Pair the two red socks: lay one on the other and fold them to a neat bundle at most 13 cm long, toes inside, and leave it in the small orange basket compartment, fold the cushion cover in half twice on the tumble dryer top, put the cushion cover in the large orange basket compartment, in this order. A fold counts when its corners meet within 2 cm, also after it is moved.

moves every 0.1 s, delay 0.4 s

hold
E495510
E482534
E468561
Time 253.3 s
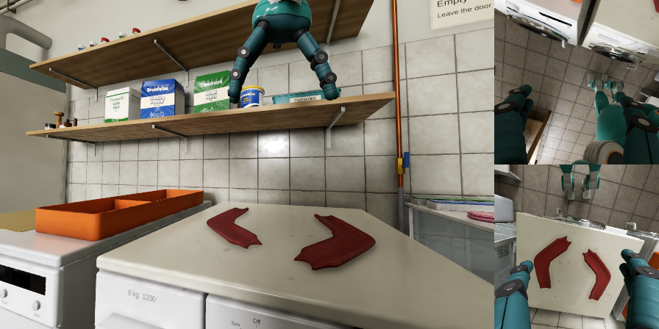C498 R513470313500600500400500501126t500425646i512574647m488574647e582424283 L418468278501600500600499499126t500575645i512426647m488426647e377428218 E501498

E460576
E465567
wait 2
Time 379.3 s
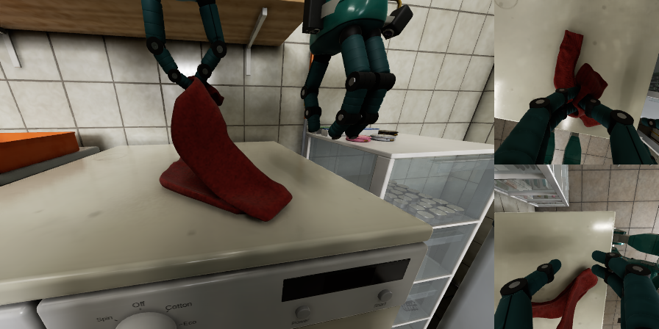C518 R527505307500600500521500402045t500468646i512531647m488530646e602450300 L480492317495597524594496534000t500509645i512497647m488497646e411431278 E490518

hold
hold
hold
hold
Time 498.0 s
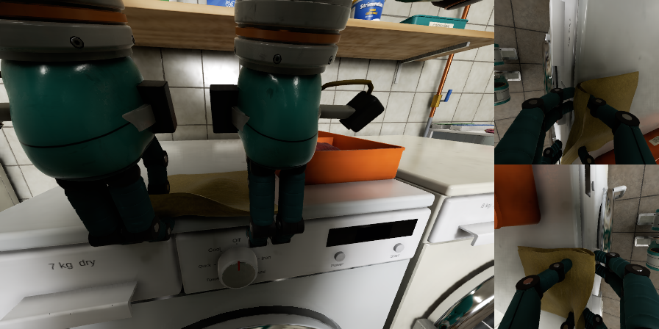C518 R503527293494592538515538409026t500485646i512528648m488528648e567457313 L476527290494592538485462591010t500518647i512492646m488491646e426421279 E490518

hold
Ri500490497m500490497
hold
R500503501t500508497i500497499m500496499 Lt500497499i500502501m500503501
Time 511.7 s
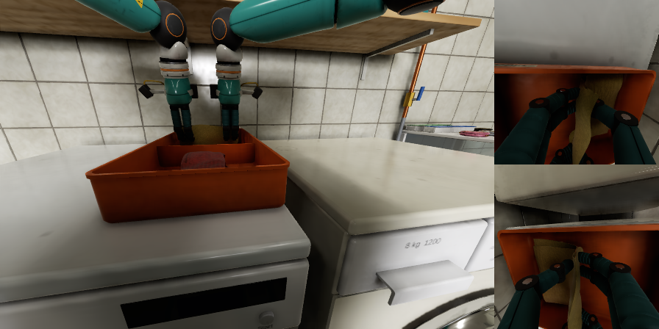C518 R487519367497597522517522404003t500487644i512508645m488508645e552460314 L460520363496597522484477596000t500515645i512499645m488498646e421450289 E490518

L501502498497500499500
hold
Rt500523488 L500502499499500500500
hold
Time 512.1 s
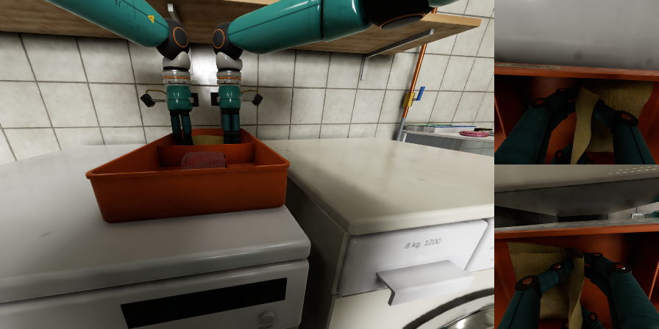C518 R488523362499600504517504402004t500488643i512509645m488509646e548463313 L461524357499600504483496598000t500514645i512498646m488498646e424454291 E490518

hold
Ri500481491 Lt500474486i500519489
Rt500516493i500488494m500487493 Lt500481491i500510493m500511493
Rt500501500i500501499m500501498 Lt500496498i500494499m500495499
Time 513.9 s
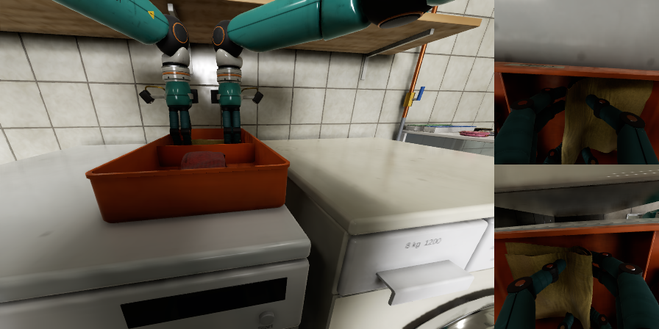C518 R489520362499600504517504402023t500479645i512519646m488520646e548461313 L461520357499600504483496598027t500522645i512479646m488478646e423451290 E490518

R503476486513500502500 L502477485513500502500
R503475483516500503500i500501500m500501500 L503475481515500502500
R503476480516500503500 L503476479516500503500e482470479
R503477480516500503500 L504477479516500503500
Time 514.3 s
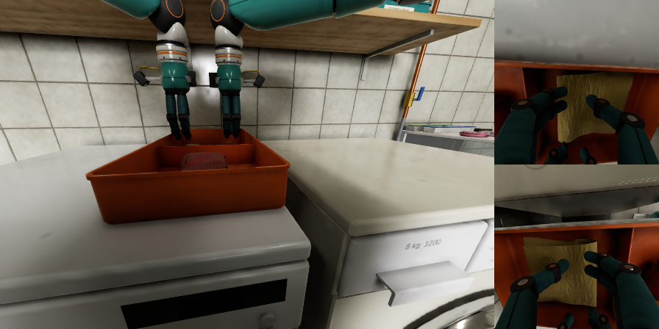C518 R489510359498599515517515403024t500479646i512520647m488520647e556455313 L461511354497599515483485597027t500522645i512479646m488478646e417443286 E490518

R504479481515500502500e517482494 L504479480515500503500
R503480483514500502500 L503482482514500502500
R502486487510500502500 L502487487510500501500
R501492492506500501500 L501491492506500501500
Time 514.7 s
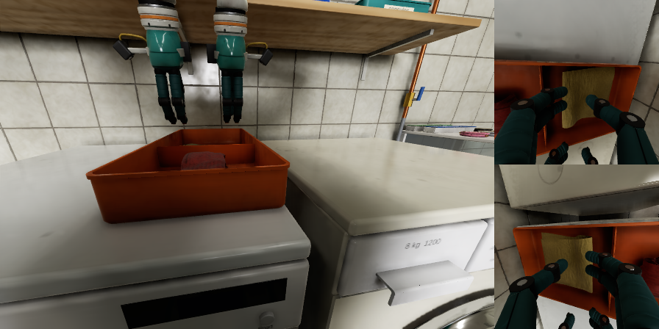C518 R490499351493592539515540409025t500478646i512521647m488521647e567447311 L463499347493592539485461591027t500522645i512479646m488479646e409431277 E490518

R500496497503500500500 L501496497
hold
hold
hold
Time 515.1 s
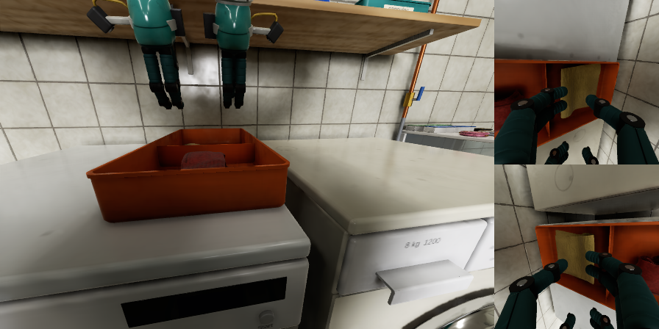C518 R491492346490584553514554417025t500478646i512521647m488521647e572442309 L463493341491584554486446583027t500522645i512479646m488479646e406425272 E490518

Lt500491500i500489500m500489500
Lt500490500i500483501m500483501
Li500483501m500483501
Li500483500m500483500
Li500487499m500487499
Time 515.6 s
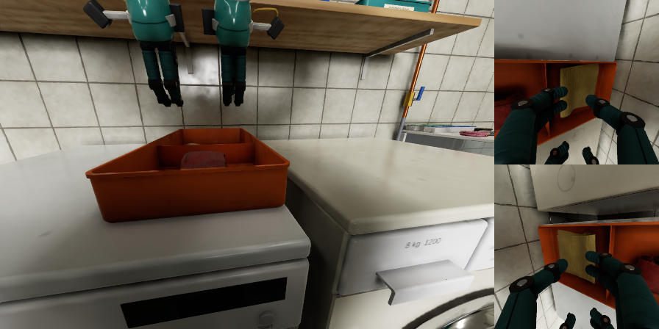C518 R491492346491584554514555418025t500478646i512521647m488521647e572441309 L464492341491584554486446583027t500522645i512479646m488478646e406425272 E490518

hold
hold
hold
hold
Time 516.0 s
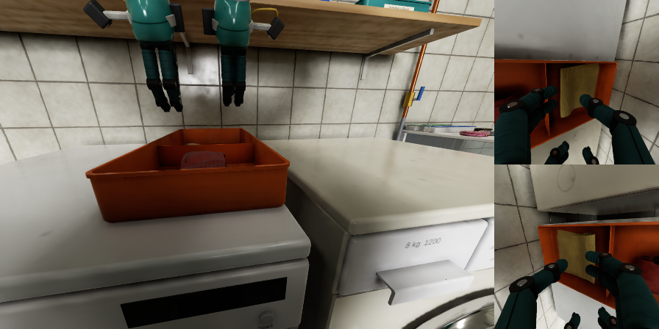C518 R491492346491584554514555417025t500478646i512521647m488521647e572442309 L464492341491584554486446583037t500513645i512459647m488459647e406425272 E490518

Rt500509500i500514501m500515501
Ri500516501m500517501
Rt500508500i500516501m500516501
Ri500515499m500516499
Ri500513499m500513499
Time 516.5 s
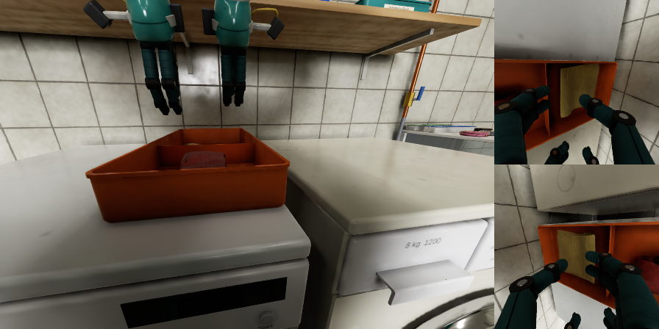C518 R491492346491584554514555417026t500478646i512521647m488521647e572442309 L464492341491584554486446583043t500512645i512453646m488452646e406425272 E490518

Rm500509499
hold
hold
hold
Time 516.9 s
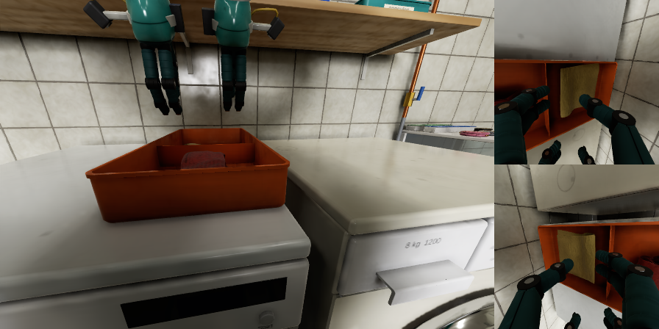C518 R491492346491584554514555417036t500487646i512540648m488541647e572442309 L464492341491584554486446583043t500512645i512453646m488452646e406425272 E490518

R500504504498500500500 L499504503498500500500
R499508509495500499500 L498508508495499499500
R497515516490500498500 L497515516491499498500
R496520522486500498500 L496520523487500498500
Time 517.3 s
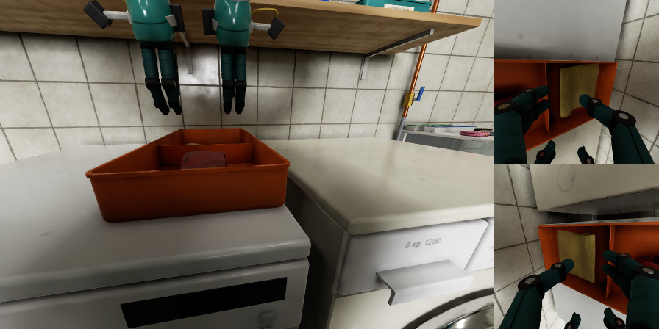C518 R491492346491584554514555417042t500487646i512547647m488547647e572442309 L464492341491584554486446583043t500512645i512453646m488452646e406425272 E490518

R496524524484499498500 L496523525485500497500
R496524523484499497500 L496524524484500497500
R497524518483500497500 L496523519483500497500
R497523513484500498500 L497523514484500497500
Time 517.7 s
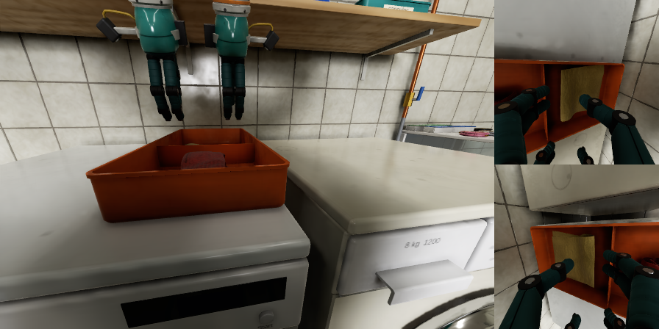C518 R490498352493591542515542411042t500487646i512547647m488547647e568446311 L462499347493591542484458589043t500512645i512452646m488452646e409430277 E490518

R498525509485500498500 L498524510485500497500
R499525507486500498500 L499524508486500498500
R499517505489500498500 L499516506490500498500
R500506504494500499500 L499507503494500499500
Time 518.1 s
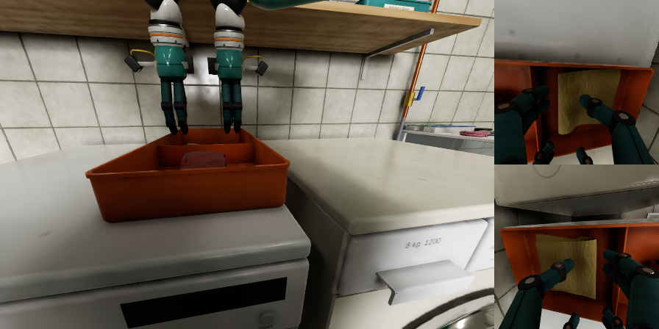C518 R489509359497598517517517403042t500487646i512547647m488547647e556454313 L461509355497598517483483597043t500512645i512452646m488452646e417442285 E490518

R500501501498500499500 L499501501
L501500500499500500500
L500500500500500500500
hold
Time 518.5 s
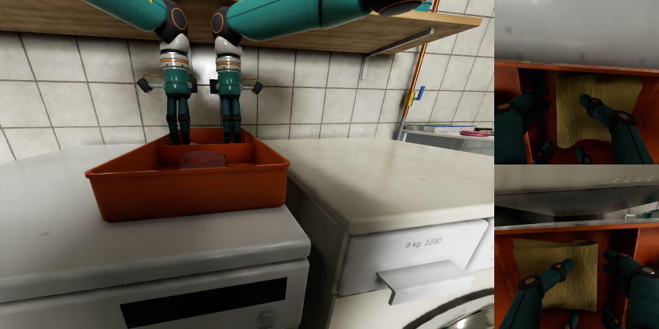C518 R488516361499600501518501402042t500487646i512547647m488547647e546459313 L461516357500600501482499598043t500512645i512452646m488452646e425450290 E490518

hold
R500503500 L500504500
R500508499 L500509499
R500514498 L500514498
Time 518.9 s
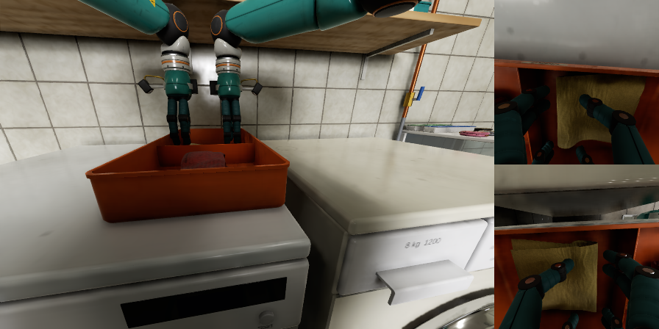C518 R488517361500600500518500402042t500487646i512547647m488547647e546460313 L461517357500600500483500598043t500512645i512452646m488452646e426451290 E490518

R501516498e504504501 L500515499501500500500
R501514499 L500515499
R500511500 L500512499
R500508500 L500508500
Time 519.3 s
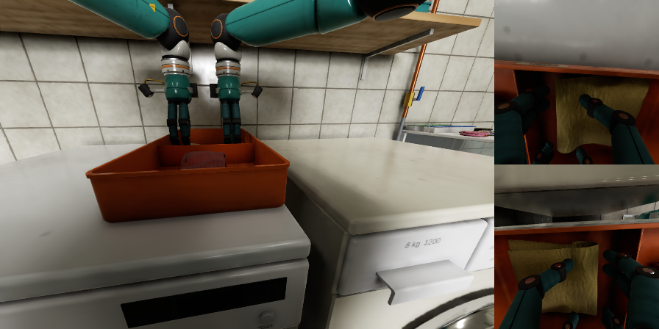C518 R488520361500600500518500402042t500487646i512547647m488547647e546461313 L461520356500600500482500598043t500512645i512452646m488452646e425452291 E490518

R500505500 L501505500
R500505499500500500500
hold
hold
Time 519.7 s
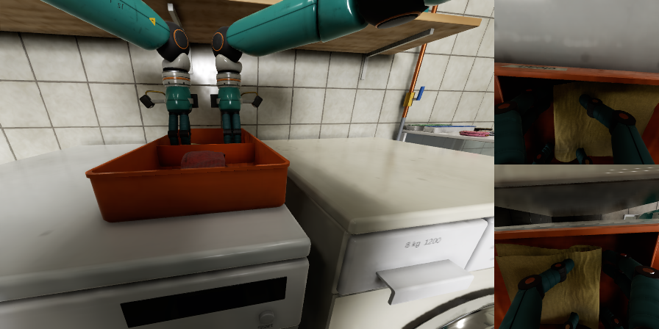C518 R489524361500600501518501402042t500488645i512547647m488547647e547463313 L461525356500600501483499598043t500512645i512452646m488452646e424454291 E490518

Li500510500m500508500
Li500515501m500516501
Li500514501m500514501
Li500513501m500513501
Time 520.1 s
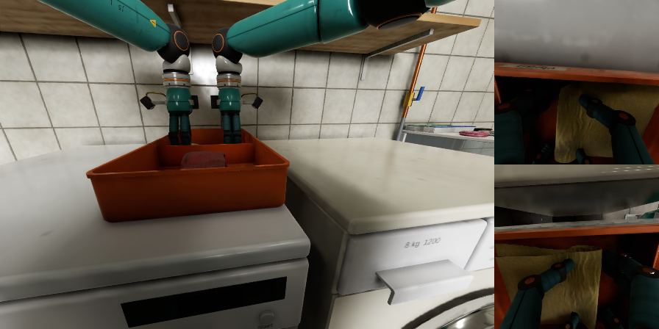C518 R488525361500600501518501402042t500488645i512547647m488547647e547463313 L461525356500600501482499598042t500512645i512452646m488452646e424454291 E490518

Li500513501m500513501
Li500513500m500513500
Li500514499m500514499
L500503500i500515497m500514498
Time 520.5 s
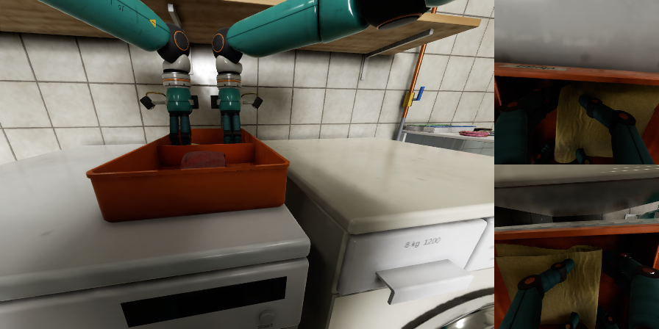C518 R488525361500600502518502402042t500488645i512547647m488547647e547463313 L461525356500600501482499598028t500512645i512467647m488467647e424454291 E490518

Li500515497m500514497
Li500514497m500514497
Lm500512497
R500504500
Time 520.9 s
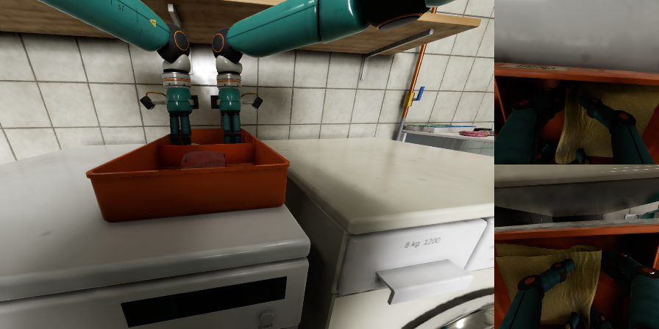C518 R488525361500600502518502402042t500488645i512547647m488547647e547463313 L461525356500600501482499598014t500512645i512482647m488481647e424454291 E490518

hold
hold
Ri500489500m500489500
Ri500484501m500485501
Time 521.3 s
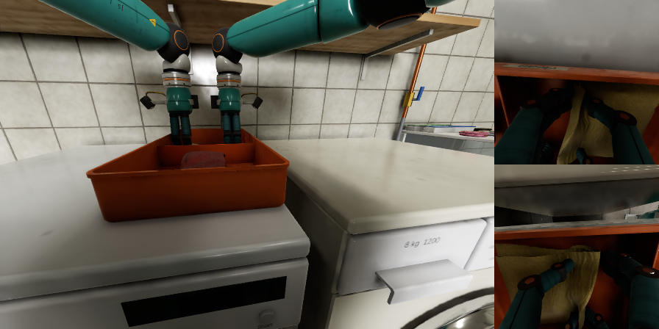C518 R488525361500600501518502402042t500488645i512547647m488547647e547463314 L461525356500600501483499598009t500514646i512490646m488488647e424454291 E490518

Ri500485501m500485501
Ri500486501m500487501
Ri500486500m500486500
Ri500485499m500486499
Ri500485498m500486498
Ri500485497m500486498
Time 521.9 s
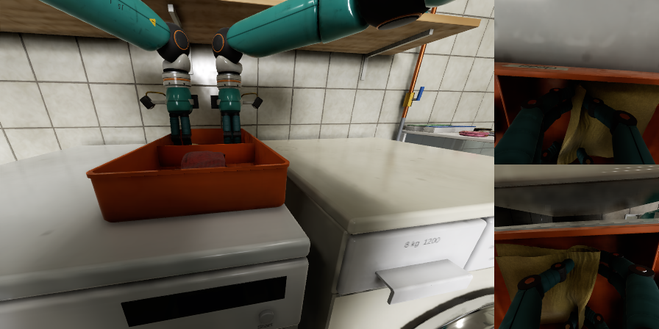C518 R488525361500600501518501402028t500488645i512533648m488533648e547463314 L461525356500600501483499598009t500514646i512490646m488488647e424454291 E490518

Ri500485497m500486498
Ri500485497m500486498
Ri500487497m500486497
hold
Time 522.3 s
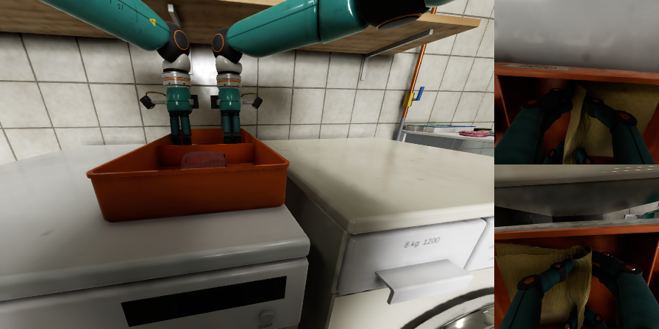C518 R488525361500600501518501402018t500486646i512521648m488521647e547463314 L461525356500600501483499598008t500515646i512490646m488488647e424454291 E490518

hold
hold
hold
hold
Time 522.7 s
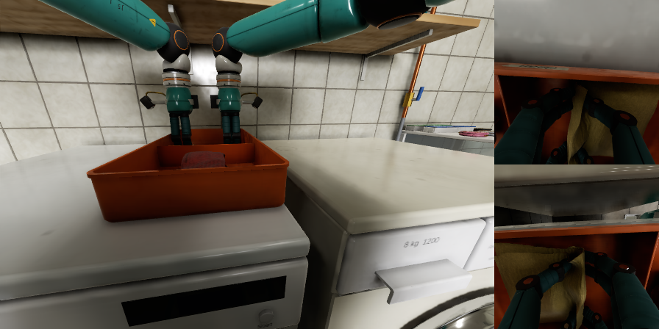C518 R488524361500600501518501402014t500483647i512514648m488514648e547463314 L461525356500600501483499598008t500515646i512491646m488489646e424454291 E490518

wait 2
R501504502t500508497i500494498m500494498 L499503502t500495498i500502499m500503499
R501502502500500500500t500518492i500486494m500486494 L499501502500500500500t500484493i500510496m500511496
R500499502t500528485i500479490m500478490 L500497502t500475486i500518491m500519491
R500495502501500500500t500529483i500476488m500476488 L500493501501500500500t500474485i500520490m500522489
R500491503504500500500t500524486i500480490 L499490502504500501500t500476486m500520490
R500488505506500501500m500479490 L498488505507500501500
R499485509510501502500 L498485509510500502500e495483495
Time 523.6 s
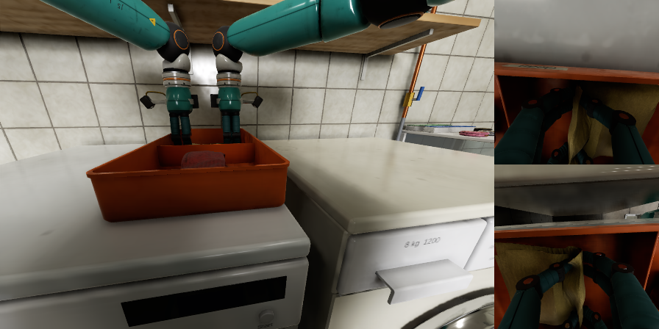C518 R488524361499600502518502402004t500490644i512510646m488511646e548462313 L461524356500600501482499598002t500510644i512491646m488490646e424454291 E490518

R498483513515500502500 L498483512514500503500e492481493
R498482514517500502500 L497482512516499503500e488482491
R498483513517500503500 L497483512517499503500e490485493
R498481514517500503500 L497481514517500503500e493483492
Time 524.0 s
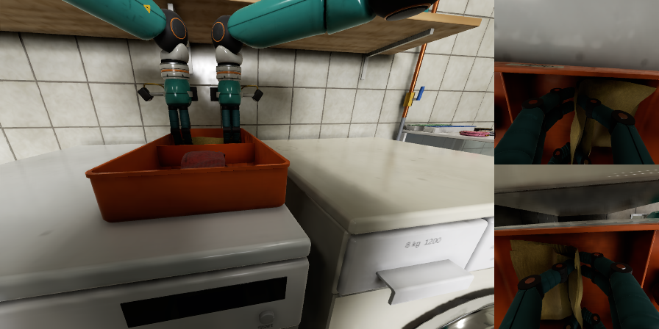C518 R488519363498599511517512402002t500490644i512509645m488510646e551459313 L461519358498599512483488598001t500509644i512492646m488492645e422449289 E490518

R499483514517500503500 L498483513517500503500
R498482514517500503500 L498482513517500503500
R498479515517500503500 L497479515517500503500
R498479515517500503500 L496479515517500503500
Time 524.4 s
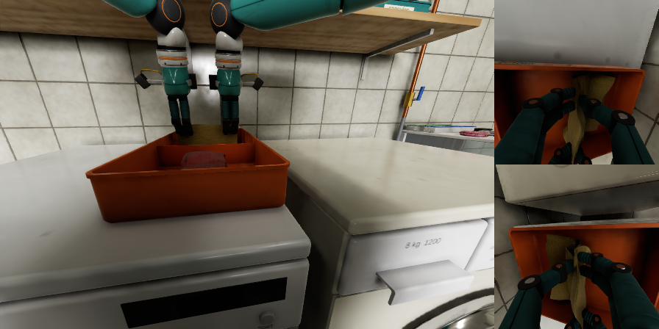C518 R487510370494593537516537409002t500490644i512509645m488510646e557454313 L459511365493593536484463591000t500510644i512492645m488492645e418441286 E490518

R498478514517500503500 L497479514516500503500
R498478512515500502500 L498479512515500502500
R499479510513500502500e504492498 L498479509513500502500
R499483507510500502500e503492498 L498483506510500502500
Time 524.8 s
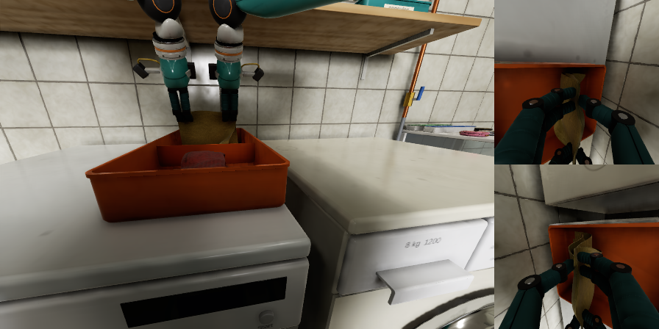C518 R486501377489580559514560421002t500490644i512508645m488510646e561450313 L458501372490580559486440579000t500510644i512492645m488492645e416435283 E490518

R500488504507500501500 L499488505507499501500
R500494502 L499495503
R500499501501500500500
hold
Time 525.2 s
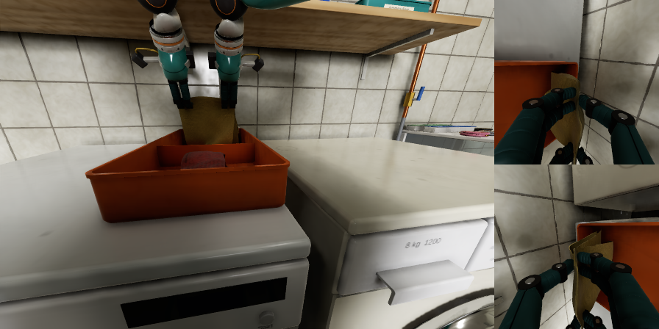C518 R485492381487567573512575434002t500490644i512508645m488510646e563447312 L457492376487566574489425565000t500510644i512492645m488492645e415432281 E490518

hold
hold
hold
hold
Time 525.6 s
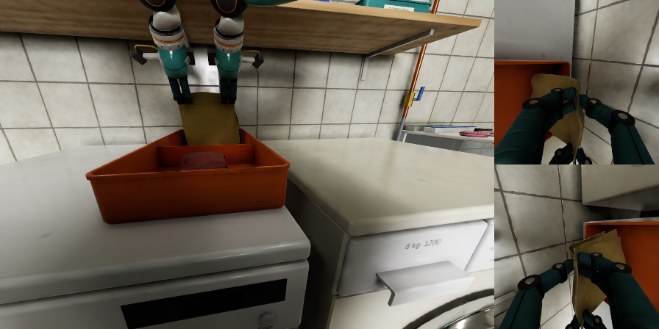C518 R485491382486564575511577437002t500490644i512508645m488510646e563447312 L457491377487564575488424563000t500510644i512492645m488492645e415432281 E490518

hold
hold
hold
hold
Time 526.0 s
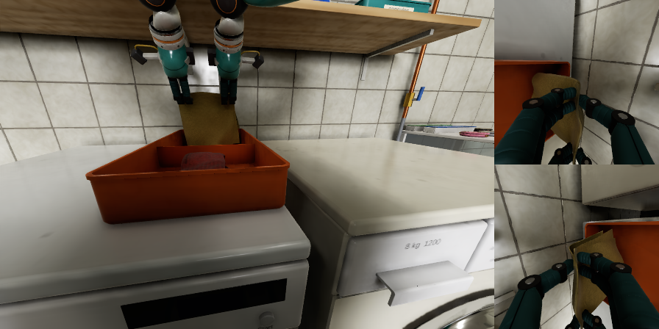C518 R485491382486564575512577437002t500490644i512508645m488510646e563447312 L457491377487564575488424563000t500510644i512492645m488492645e415432281 E490518

hold
hold
hold
hold
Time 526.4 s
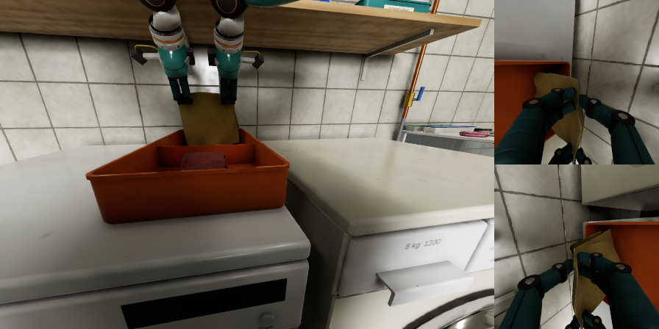C518 R485491382486564575512577437002t500490644i512508645m488510646e563447312 L457491377487564575488424563000t500510644i512492645m488492645e415432281 E490518

hold
hold
hold
hold
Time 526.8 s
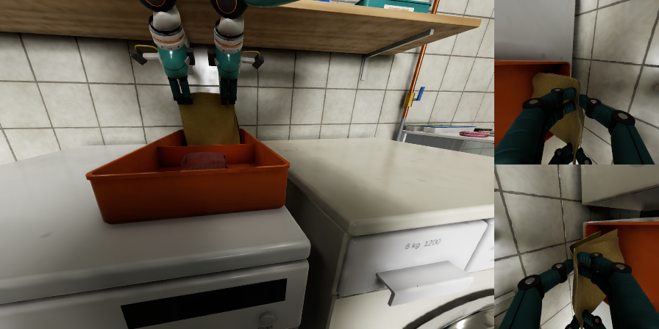C518 R485491382486564575512577437002t500490644i512508645m488510646e563447312 L457491377487564575488424563000t500510644i512492645m488492645e415432281 E490518

hold
hold
hold
hold
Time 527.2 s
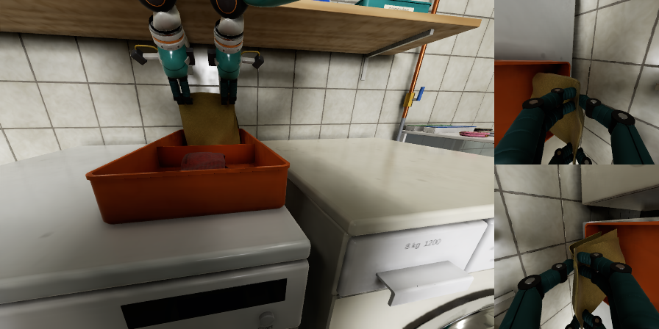C518 R485491382486564575512577437002t500490644i512508645m488510646e563447312 L457491377487564575488424563000t500510644i512492645m488492645e415432281 E490518

hold
hold
hold
hold
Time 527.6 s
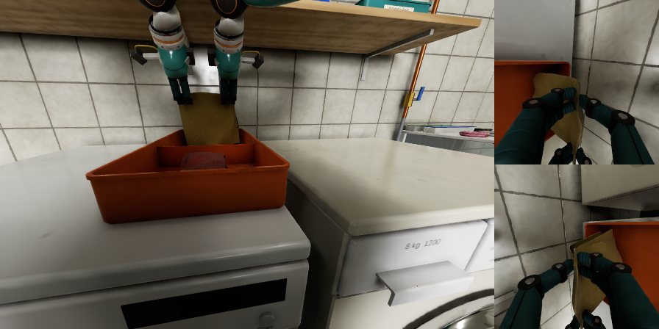C518 R485491382486564575512577437002t500490644i512508645m488510646e563447312 L457491377487564575488424563000t500510644i512492645m488492645e415432281 E490518

hold
hold
hold
hold
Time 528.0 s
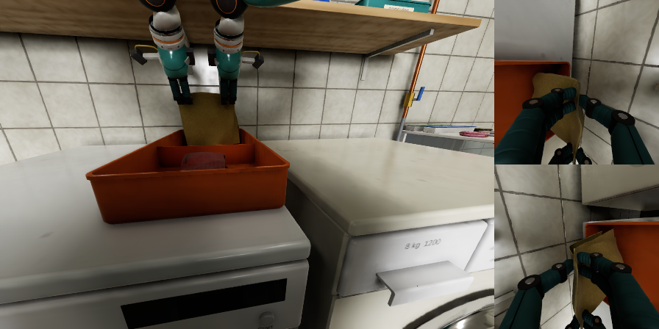C518 R485491382486564575512577437002t500490644i512508645m488510646e563447312 L457491377487564575488424563000t500510644i512492645m488492645e415432281 E490518

hold
hold
hold
hold
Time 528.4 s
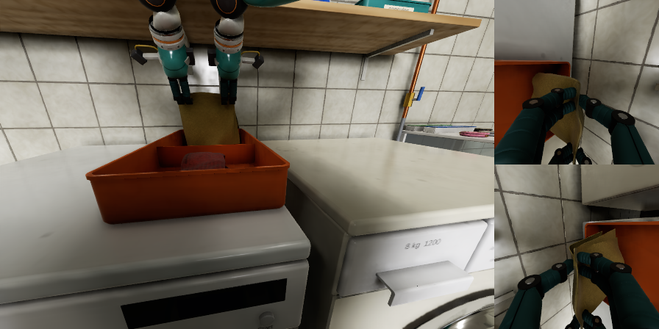C518 R485491382486564575512577437002t500490644i512508645m488510646e563447312 L457491377487564575488424563000t500510644i512492645m488492645e415432281 E490518

hold
hold
hold
hold
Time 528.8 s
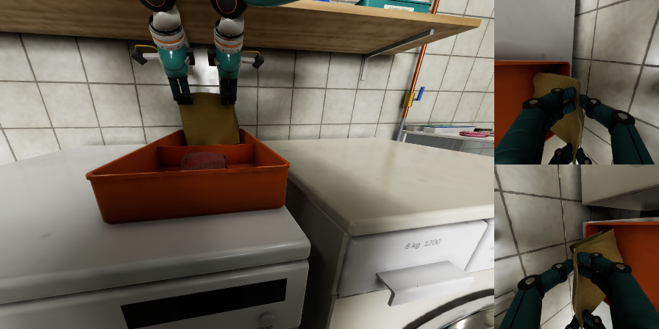C518 R485491382487564575512577437002t500490644i512508645m488510646e563447312 L457491377487564575488424563000t500510644i512492645m488492645e415432281 E490518

hold
hold
hold
hold
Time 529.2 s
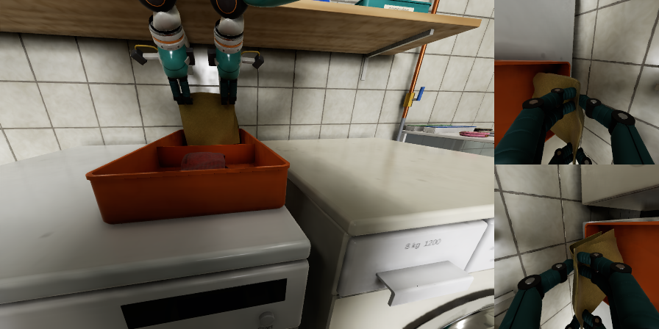C518 R485491382486564575512577437002t500490644i512508645m488510646e563447312 L457491377487564575488424563000t500510644i512492645m488492645e415432281 E490518

hold
hold
hold
hold
R500496502503500501500 L500497501503500501500
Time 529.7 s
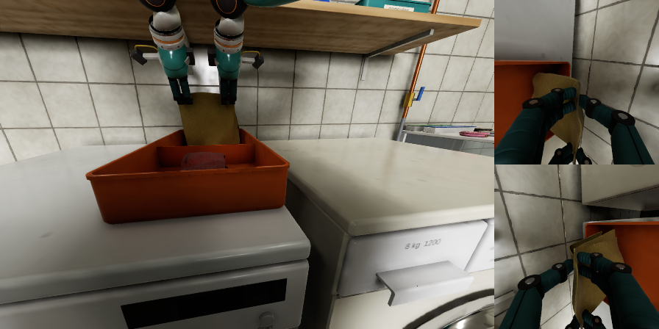C518 R485491382486564575512577437002t500490644i512508645m488510646e563447312 L457491377487564575488424563000t500510644i512492645m488492645e415432281 E490518

R499492503506500501500 L499493502506500501500
R499488505510500501500 L497487504509500502500
R497483507513500502500 L496483507513500503500
R496483512514500503500 L495483512514500502500
